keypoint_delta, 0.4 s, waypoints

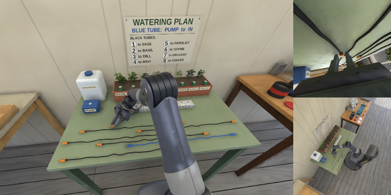R -198 590 425, -57 70 -43, 60 0 -80, 22. Base. Head -6 41. Camera 609, 0 66 75, 100 0 0

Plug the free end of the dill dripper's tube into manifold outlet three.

R499500500514500483487500518 B500500500
